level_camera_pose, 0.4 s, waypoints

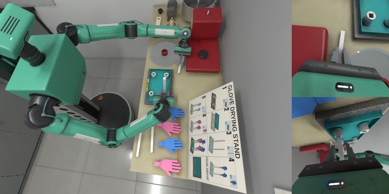R 5 845 389, 9 59 81, -99 -1 12, 36. L 131 922 648, -15 79 -59, -97 0 25, 13. Base. Camera 1739, -12 91 40, 99 13 0
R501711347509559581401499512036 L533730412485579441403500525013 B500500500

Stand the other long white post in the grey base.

R501710345510560579401501511036 L533728412484579441402497522000
